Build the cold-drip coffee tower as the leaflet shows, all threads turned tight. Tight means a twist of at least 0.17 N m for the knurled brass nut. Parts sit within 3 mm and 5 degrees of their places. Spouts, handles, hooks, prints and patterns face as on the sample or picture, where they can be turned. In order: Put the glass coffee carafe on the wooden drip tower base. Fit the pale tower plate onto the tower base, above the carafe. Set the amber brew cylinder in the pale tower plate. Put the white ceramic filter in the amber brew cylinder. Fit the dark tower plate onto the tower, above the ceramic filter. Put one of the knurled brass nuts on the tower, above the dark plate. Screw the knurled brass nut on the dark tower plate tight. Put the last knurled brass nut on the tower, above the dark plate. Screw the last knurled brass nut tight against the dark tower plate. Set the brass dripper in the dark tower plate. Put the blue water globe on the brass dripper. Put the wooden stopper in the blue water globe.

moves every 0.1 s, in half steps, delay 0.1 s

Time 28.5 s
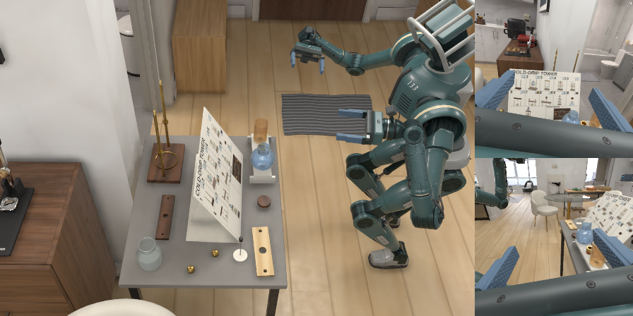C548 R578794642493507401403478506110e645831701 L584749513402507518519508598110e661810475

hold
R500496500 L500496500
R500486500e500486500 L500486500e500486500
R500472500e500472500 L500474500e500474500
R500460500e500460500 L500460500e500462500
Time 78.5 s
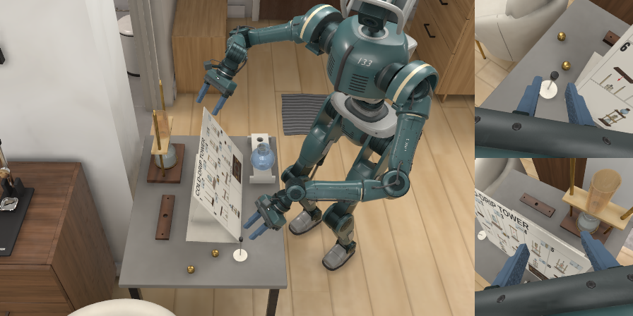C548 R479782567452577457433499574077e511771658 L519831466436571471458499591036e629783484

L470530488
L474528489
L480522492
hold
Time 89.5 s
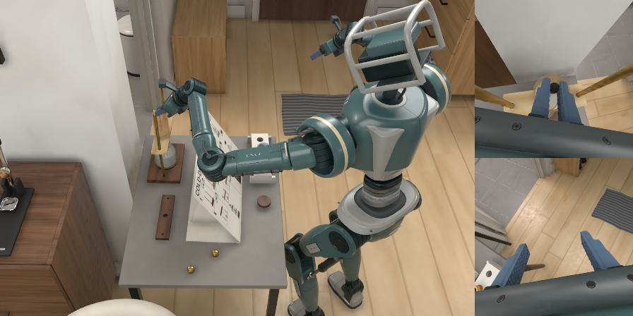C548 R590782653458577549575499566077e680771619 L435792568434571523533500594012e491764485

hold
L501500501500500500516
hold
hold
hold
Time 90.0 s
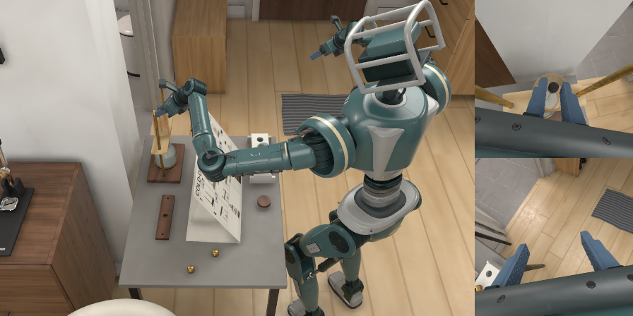C548 R590782653458577549575499566077e680771619 L435792568434571524533500594025e491764485

hold
hold
L507492496
L518482492
L534464485
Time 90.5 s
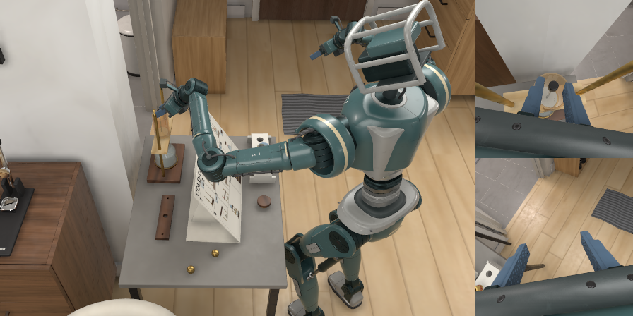C548 R590782653458577549575499566077e680771619 L436791568434571524534500594028e491764484

L545452479500504500538
L549450466500514500500
L547458456499526499500
L542466446500534497500
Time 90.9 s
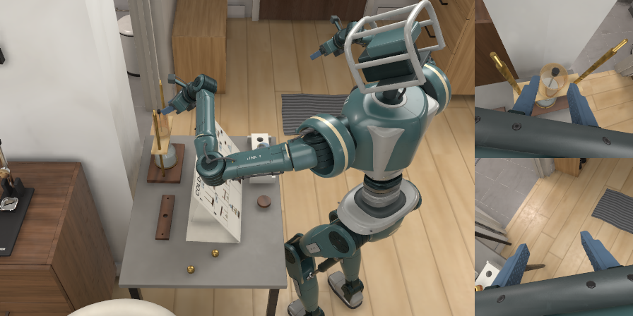C548 R590782653458577549575499566077e680771619 L446781563435571528540500592046e491761478

L537472444500538497500
L527480448499538499500
L514492456499538499500
L498506462499540499500
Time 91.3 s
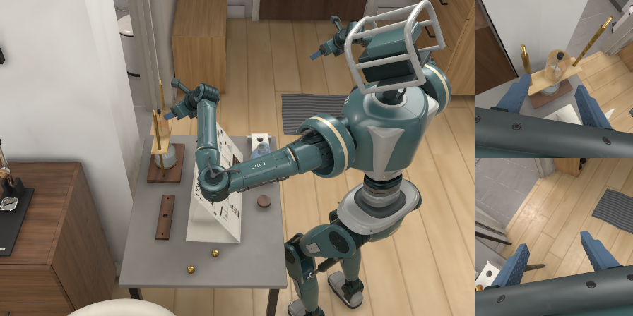C548 R590782653458577549575499566077e680771619 L452775552445571544563500578066e493754458

L483516465499540499500
L468526473499540499500
L456536477499538499500
L448544479497538500500
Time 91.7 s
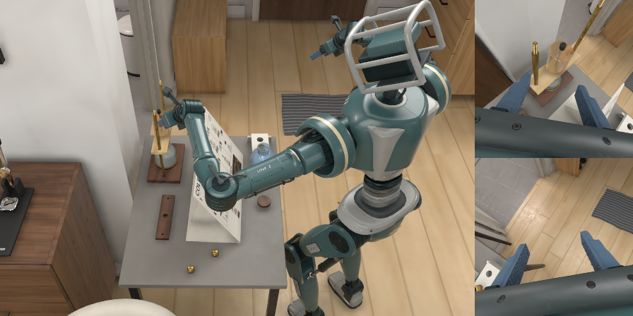C548 R590782653458577549575499566077e681771619 L448779545460572557582500557066e498747446

L447544480497540500500
L447544480497540500500
L446544479499540501500
L448548476499540501500
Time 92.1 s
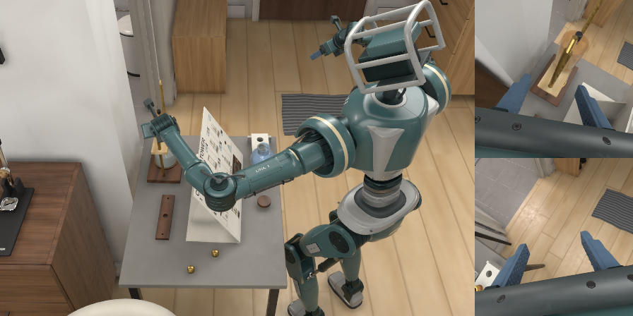C548 R590782653458577549575499566077e681771619 L436788541477573565595501532066e497749447

L451554470497540500500
L454564462497540500500
L461576454499538501500
L476584444499530501500
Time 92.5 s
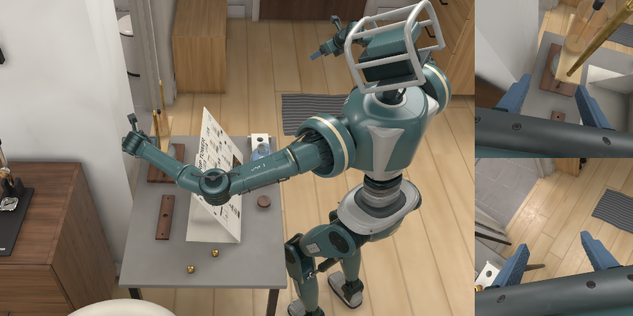C548 R590782653458577549575499566077e681771619 L427801533497574568600501504066e494758458

L491588437499522501500
L507590432497514500500
L519592433
L532590434499498501500
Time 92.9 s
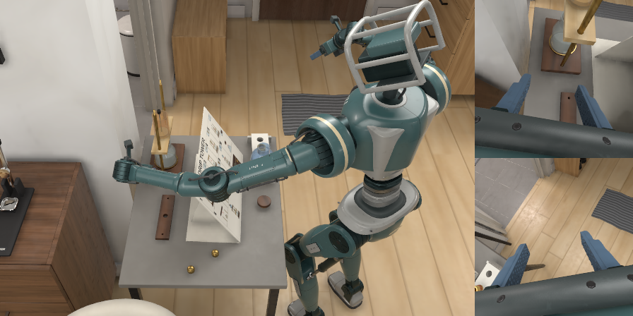C548 R590782653458577549575499566077e681771619 L426820520507574567599501489066e493764466

L541584434500494500500
L548582432499492499500
L549580436499490499500
L546572442500490500500e521494448
